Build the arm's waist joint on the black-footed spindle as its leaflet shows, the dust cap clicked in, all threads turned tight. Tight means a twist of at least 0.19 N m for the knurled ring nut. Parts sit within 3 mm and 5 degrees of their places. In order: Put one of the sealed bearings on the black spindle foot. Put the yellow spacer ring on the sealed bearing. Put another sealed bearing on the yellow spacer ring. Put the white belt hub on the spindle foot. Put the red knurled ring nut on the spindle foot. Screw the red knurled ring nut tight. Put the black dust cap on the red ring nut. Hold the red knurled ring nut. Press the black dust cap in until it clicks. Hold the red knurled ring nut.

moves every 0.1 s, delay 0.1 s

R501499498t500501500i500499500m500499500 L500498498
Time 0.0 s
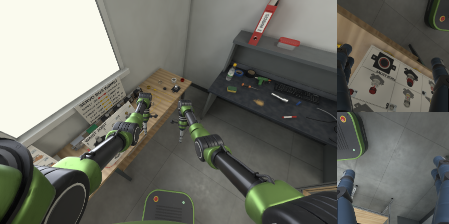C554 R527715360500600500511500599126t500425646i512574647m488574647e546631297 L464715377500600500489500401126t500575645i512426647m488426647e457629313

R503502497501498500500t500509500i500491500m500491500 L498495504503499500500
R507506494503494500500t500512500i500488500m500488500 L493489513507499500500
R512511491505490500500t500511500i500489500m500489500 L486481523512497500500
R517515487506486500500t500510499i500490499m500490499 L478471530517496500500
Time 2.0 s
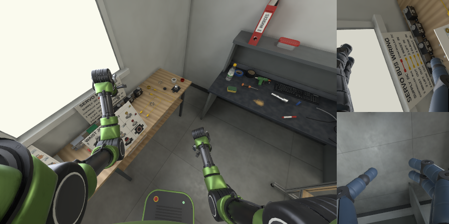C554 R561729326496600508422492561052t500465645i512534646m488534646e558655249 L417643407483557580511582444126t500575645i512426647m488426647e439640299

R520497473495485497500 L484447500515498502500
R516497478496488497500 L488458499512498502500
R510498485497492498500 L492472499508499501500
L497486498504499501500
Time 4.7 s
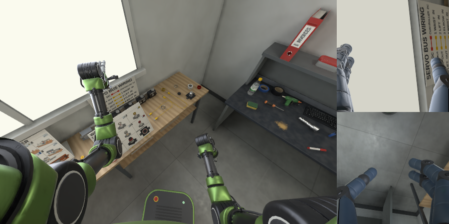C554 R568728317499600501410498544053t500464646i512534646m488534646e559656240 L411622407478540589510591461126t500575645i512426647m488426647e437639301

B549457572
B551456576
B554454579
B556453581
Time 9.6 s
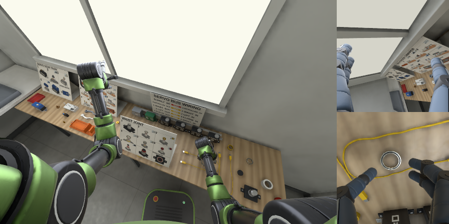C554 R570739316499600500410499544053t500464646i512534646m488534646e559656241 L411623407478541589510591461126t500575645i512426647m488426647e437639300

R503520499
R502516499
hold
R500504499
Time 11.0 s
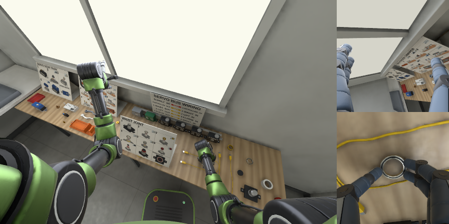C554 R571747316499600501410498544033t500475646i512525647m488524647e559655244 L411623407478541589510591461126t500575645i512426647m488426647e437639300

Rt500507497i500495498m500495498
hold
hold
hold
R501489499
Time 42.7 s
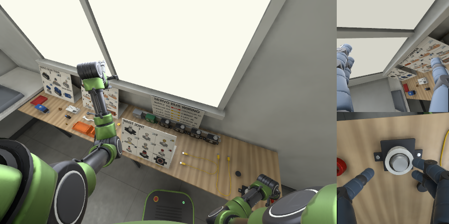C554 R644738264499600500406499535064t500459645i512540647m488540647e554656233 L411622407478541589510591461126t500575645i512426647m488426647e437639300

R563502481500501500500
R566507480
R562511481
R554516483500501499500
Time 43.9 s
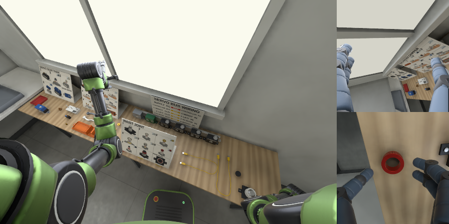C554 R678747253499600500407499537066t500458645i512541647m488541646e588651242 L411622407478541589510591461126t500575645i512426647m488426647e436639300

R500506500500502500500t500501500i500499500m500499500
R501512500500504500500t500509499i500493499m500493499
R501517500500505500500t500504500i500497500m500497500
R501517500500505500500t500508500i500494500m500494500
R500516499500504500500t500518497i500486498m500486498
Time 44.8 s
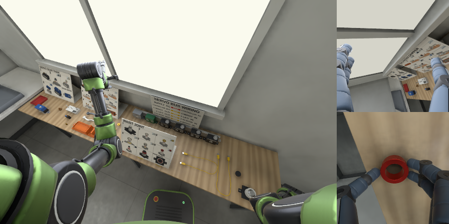C554 R678755253498600500410499544048t500467645i512533646m488533646e596648244 L411622407478541589510591461126t500575645i512426647m488426647e436639300

Ri500501500
hold
Rm500499500
Rt500508500i500492500m500491500
Rt500512500i500488500m500488500
Rt500512500i500488500m500488500
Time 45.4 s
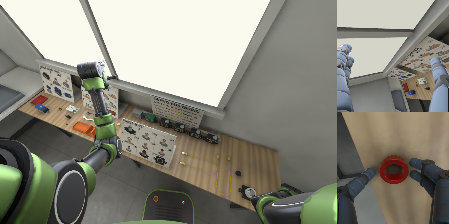C554 R678755253499600500411499545055t500463646i512535647m488535647e596648245 L411622407478541589510591461126t500575645i512426647m488426647e436639300

Rt500513500i500488500m500487500
Rt500504498i500497499m500497499
Rt500513495i500491497m500491497
Rt500522491i500484494m500484494
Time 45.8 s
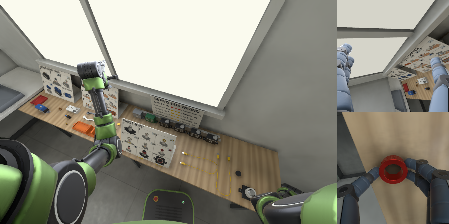C554 R678755253499600500411499545039t500471647i512527648m488527648e596648245 L411622407478541589510591461126t500575645i512426647m488426647e436639300

Rt500523491i500482494m500482494
R500497499t500523492i500480494m500480494
R500494499
R499487499500498500500
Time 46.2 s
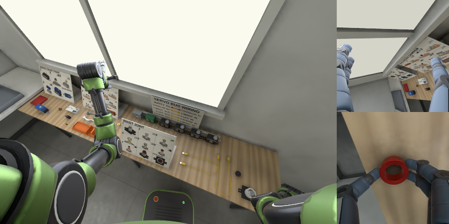C554 R678755253499600500411499545037t500473645i512527647m488527647e596648245 L411622407478541589510591461126t500575645i512426647m488426647e436639300

R499477499500494500500
R493467501500489500500
R483459504500484500500
R467461509500481500500
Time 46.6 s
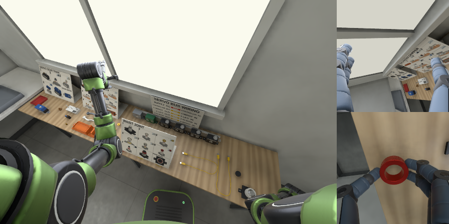C554 R678749253499600500408499539037t500473645i512527647m488527647e589650243 L411622407478541589510591461126t500575645i512426647m488426647e436639300

R452471513500479500500
R441481516500479500500
R436486518501479500500
R437489518501479501500
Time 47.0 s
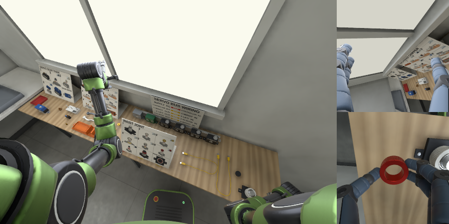C554 R665738258499600499401499517037t500473645i512527647m488527647e569655238 L411622407478541589510591461126t500575645i512426647m488426647e436639300

R440491517501479501500
R451498514500481501500
R465507509500484501500
R480511505501488500500
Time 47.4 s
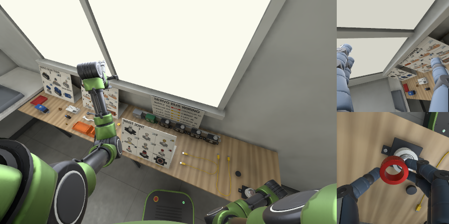C554 R644735264499600499400499492037t500473645i512527647m488527647e550655232 L411622407478541589510591461126t500575645i512426647m488426647e437639300

R491509502
hold
hold
hold
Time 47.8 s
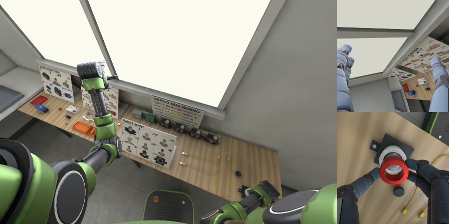C554 R639738266499600499402499482037t500473645i512527647m488527647e547655231 L411622407478541589510591461126t500575645i512426647m488426647e436639300

hold
R500501498499500502500
R501504498499500503500
R501508498
R500511499
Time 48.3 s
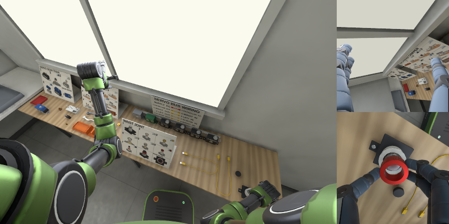C554 R639738265497600499402497482037t500473645i512527647m488527647e548655231 L411622407478541589510591461126t500575645i512426647m488426647e437639300

R500512499
R500511499
R500507499
hold
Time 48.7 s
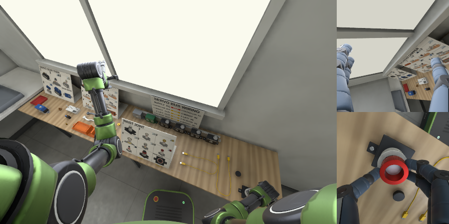C554 R639742265496600499402496482037t500473645i512527647m488527647e549655232 L411622407478541589510591461126t500575645i512426647m488426647e436639300

hold
hold
R500501499500508498500
R499501498501517496500
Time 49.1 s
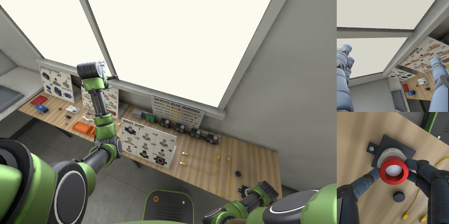C554 R639743265496600499402496482037t500473645i512527647m488527647e550655232 L411622407478541589510591461126t500575645i512426647m488426647e437639300

R499501498500531497500
R499501498500543498500
R499501498500554499500
R499501498500561498500
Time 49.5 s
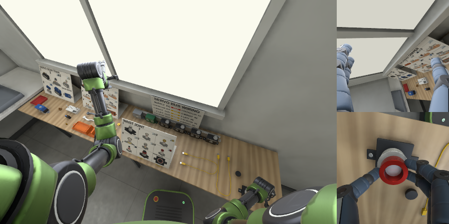C554 R639743265498600500402498520037t500473645i512527646m488527647e551655232 L411622407478541589510591461126t500575645i512426647m488426647e437639300

R499501498499566499500
R499501498499568499500
R499501498499568500500
R499501499499568500500
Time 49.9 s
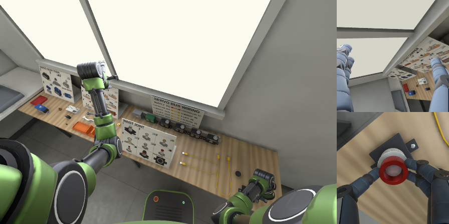C554 R639743265500600501443499582037t500473645i512526646m488526646e559656236 L411622407478541589510591461126t500575645i512426647m488426647e437639300

R499501499499568500500
R499501499499569501500
R499501499499569501500
R499501499499569501500
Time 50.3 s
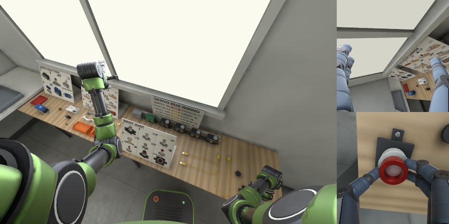C554 R639743265501600501520499598037t500473645i512526646m488526646e571655242 L411622407478541589510591461126t500575645i512426647m488426647e436639300

R499501500499568501500
R499501500500568501500
R499501500500568501500
R500501500500568501500
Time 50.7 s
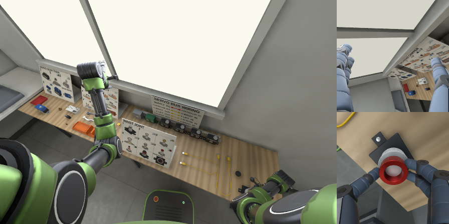C554 R639743265502600500585499553037t500473645i512526646m488527646e579653244 L411622407478541589510591461126t500575645i512426647m488426647e436639300

R500501500500569501500
R500501500501569501500
R500501500501569501500
R500501500501568501500
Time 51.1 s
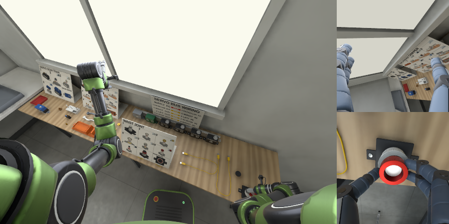C554 R639743265501600499597499476037t500473645i512526646m488526646e579653241 L411622407478541589510591461126t500575645i512426647m488426647e437639300

R501501500501568500500
R501501500501569500500
R501501500501569499500
R501501500501569499500
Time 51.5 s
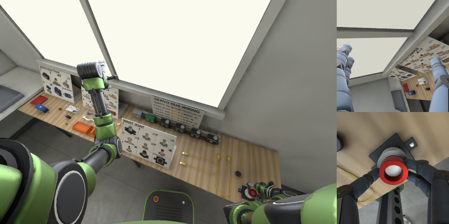C554 R639743266500600498550499413037t500473645i512526646m488526646e570655238 L411622407478541589510591461126t500575645i512426647m488426647e437639300

R501501499501569499500
R501501499502569499500
R501501499502566499500
R501501498501561499500
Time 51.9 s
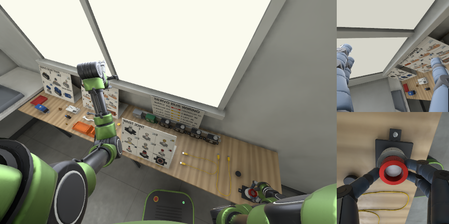C554 R639743265499600499471498404037t500473645i512526646m488526646e557656235 L411622407478541589510591461126t500575645i512426647m488426647e437639300

R500501498500556499500
R500501499500549498500
R500501499501542498500
R501501499501529498500
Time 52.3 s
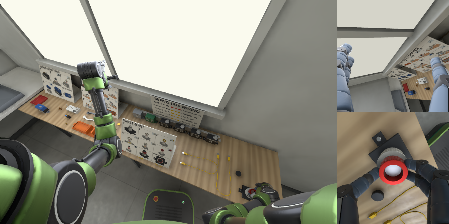C554 R639743265499600499420498441037t500473645i512526646m488526646e549655233 L411622407478541589510591461126t500575645i512426647m488426647e437639300

hold
hold
hold
hold
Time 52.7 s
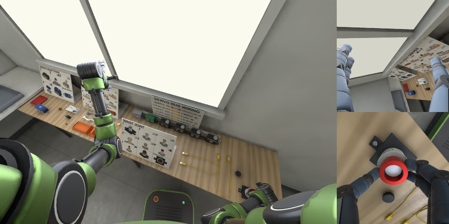C554 R639743265500600499410499457037t500473645i512526646m488526646e548655232 L411622407478541589510591461126t500575645i512426647m488426647e437639300

R501501499500498500500t500518495i500485496m500484495
R500501499500495500500t500507499i500494499m500494499
R500501499500484500500t500499500i500501500m500501500
R500501499500473500500t500498500i500502500m500502500
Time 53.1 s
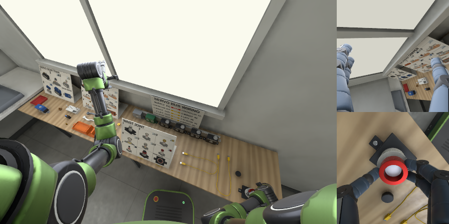C554 R639743265499600499411499454038t500472645i512527646m488527647e548655232 L411622407478541589510591461126t500575645i512426647m488426647e437639300

R500502499501460500500t500497500i500503500m500503500
R500501500501451500500t500497500i500503500m500504500
R501499500501444500500i500503500
R501499500501438500500
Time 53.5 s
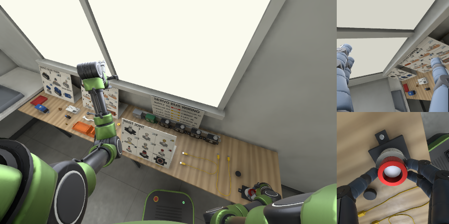C554 R638744265499600499442498418045t500468645i512530646m488530647e550655233 L411622407478541589510591461126t500575645i512426647m488426647e436639300

R501499500501435500500i500502500m500502500
R500499500501433500500
R500499500501433501500
R500499499501433501500t500499500
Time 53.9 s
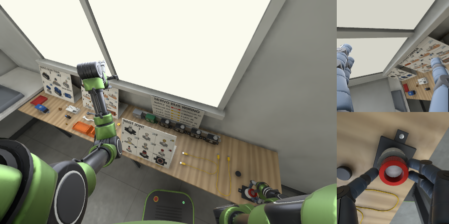C554 R639744266501600499515499401048t500467645i512532646m488532647e560656236 L411622407478541589510591461126t500575645i512426647m488426647e436639300

R500499498500433502500
R499499498499433501500
R499499498499433501500
R499499498499433501500
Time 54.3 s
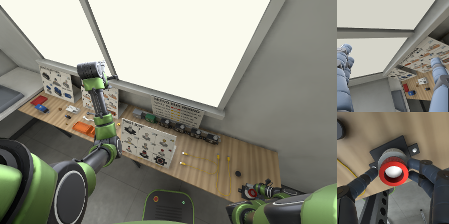C554 R638744266501600500581499442049t500467645i512532646m488532647e573655238 L411622407478541589510591461126t500575645i512426647m488426647e436639300

R500499498499433501500
R499499498499433501500
R500499499499433501500
R500499499499433501500
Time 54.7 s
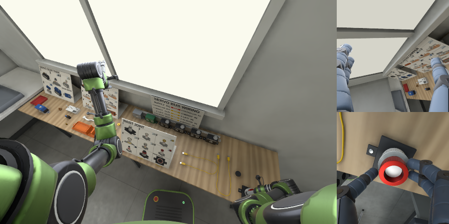C554 R638744265501600500598499518049t500466645i512532646m488532647e580653242 L411622407478541589510591461126t500575645i512426647m488426647e436639300

R500499499499433500500
R499499498499433500500
R499499498499433500500
R500499499499434500500
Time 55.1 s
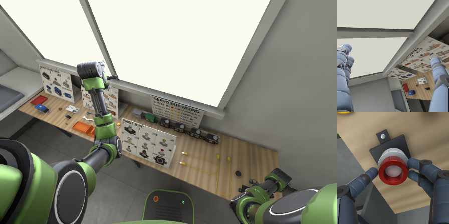C554 R638744265500600500556500583049t500466645i512532646m488532647e578653244 L411622407478541589510591461126t500575645i512426647m488426647e436639300

R500499499499439500500
R500500499499449500500
R499500499500464500500
R500500499500481500500
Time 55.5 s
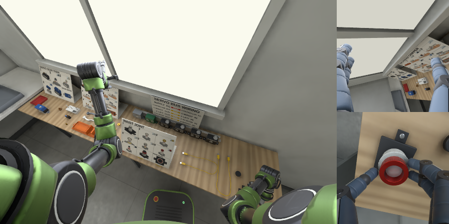C554 R639744265500600499490501599049t500466645i512532646m488532647e570655242 L411622407478541589510591461126t500575645i512426647m488426647e436639300

hold
hold
hold
Rt500505500i500495500m500495500
R499499499500502500500t500512500i500489500m500488500
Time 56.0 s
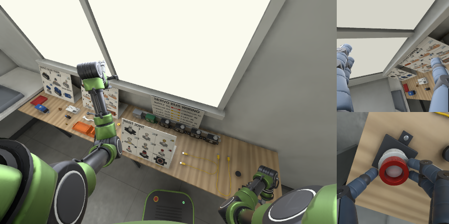C554 R639744265500600499479501598049t500467645i512532646m488532647e567655240 L411622407478541589510591461126t500575645i512426647m488426647e436639300

R499499499500503500500t500506500i500496500m500495500
R500499499500505500500t500503499i500498499
R500500499500515500500t500507497i500494498m500494498
R500500499500528500500t500513495i500489497m500489496
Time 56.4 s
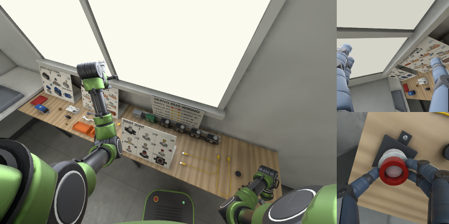C554 R639744265500600499483501599040t500471645i512528646m488529647e567655241 L411622407478541589510591461126t500575645i512426647m488426647e436639300

R499500499500544500500t500513496
R499499499500556500500t500514496i500488497m500487497
R499499500500563500500
R499499500500566500500
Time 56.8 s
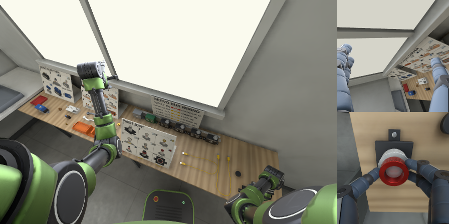C554 R638744265500600500535500594038t500473644i512527646m488528646e573654243 L411622407478541589510591461126t500575645i512426647m488426647e436639300

R500499500500566500500
R500499499500566500500
R500499499500567500500
R500499499500567500500
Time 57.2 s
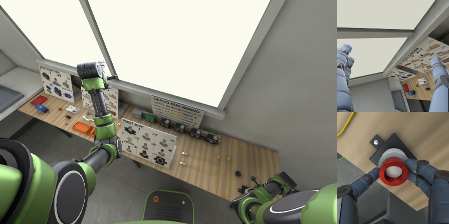C554 R638744265501600499591500541038t500473644i512527646m488527646e580653244 L411622407478541589510591461126t500575645i512426647m488426647e436639300

R500499500501567500500
R500499499501567500500
R500499499501567500500
R500499499501567500500
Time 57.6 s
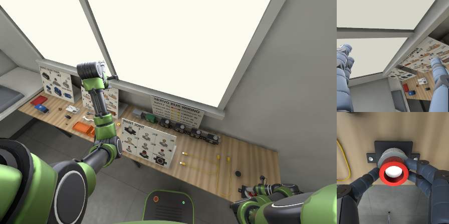C554 R638744265500600499593500463038t500473644i512527646m488527647e578654241 L411622407478541589510591461126t500575645i512426647m488426647e436639300

R500499499500567499500
R500499499500567499500
R500499499500567499500
R500499499501567499500
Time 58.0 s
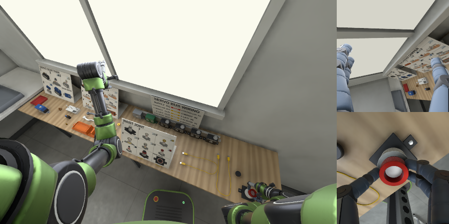C554 R638744265499600499539499408038t500473644i512527646m488527647e568655237 L411622407478541589510591461126t500575645i512426647m488426647e436639300

R500499498500567499500
R500499498500567498500
R500499498500563498500
R499500498499558498500
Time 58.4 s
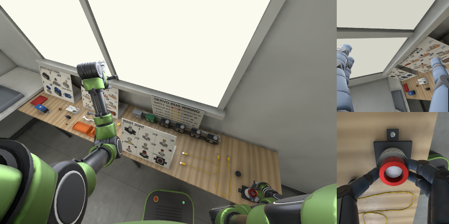C554 R639744265498600499461499408037t500473644i512527646m488527647e556656235 L411622407478541589510591461126t500575645i512426647m488426647e436639300

R500499498500552498500
R500499498500546498500
R500499499500534498500
R500499499499520498500
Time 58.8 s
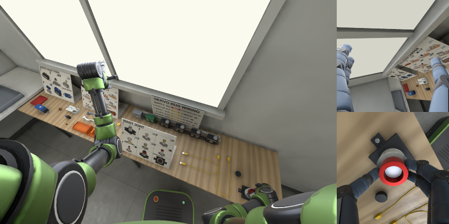C554 R639744265499600500415499447037t500472644i512527646m488527647e549655233 L411622407478541589510591461126t500575645i512426647m488426647e436639300

hold
R500499499499502499500
hold
hold
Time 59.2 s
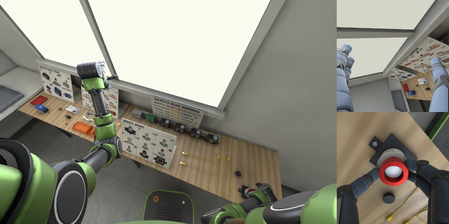C554 R639744265500600500410500457037t500472644i512527646m488527647e548655232 L411622407478541589510591461126t500575645i512426647m488426647e436639300

R500499499500498500500t500511498i500492499m500491498
R500499499500494500500t500504499i500497499m500497499
R500499499500484500500t500499500i500501500m500501500
R499500499500472500500t500498500i500502500m500502500
R499500499500460500500t500497500i500503500m500503500
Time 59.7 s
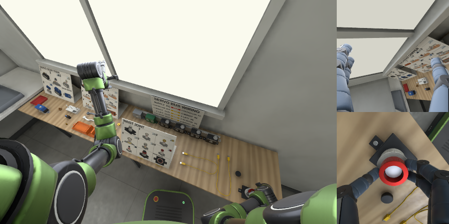C554 R639744265500600500413500451040t500471645i512528646m488528647e548655232 L411622407478541589510591461126t500575645i512426647m488426647e436639300

R500500500500451500500i500503500m500503500
R500499500501444500500t500499500
R501499500501438500500
R501499500501435500500m500502500
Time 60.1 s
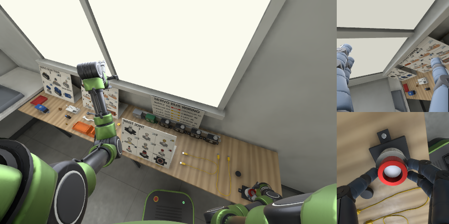C554 R639744265500600499450499414046t500468645i512531646m488531647e552656234 L411622407478541589510591461126t500575645i512426647m488426647e437639300

R501499500501433500500
R500499499500433501500t500499500i500501500
R500499499500433501500
R499499498499433501500
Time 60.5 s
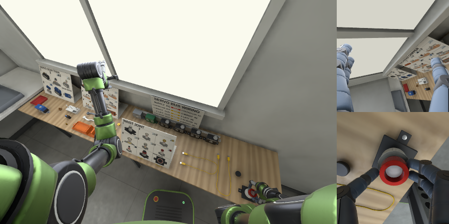C554 R639744266501600500525499403047t500468645i512531646m488532647e563656236 L411622407478541589510591461126t500575645i512426647m488426647e436639300

R499500498499433501500t500499501
R499500498499433502500
R499499498499433502500
R500499498499433501500
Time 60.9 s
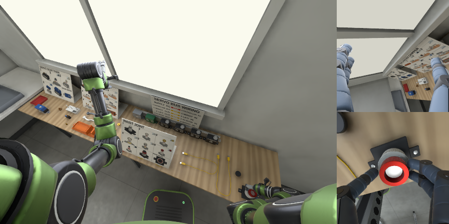C554 R638744266501600500587499450048t500467645i512532646m488532647e575654239 L411622407478541589510591461126t500575645i512426647m488426647e436639300

R500499498499433501500
R499499498499433501500i500501500
R500499498499433500500
R499499498499433500500
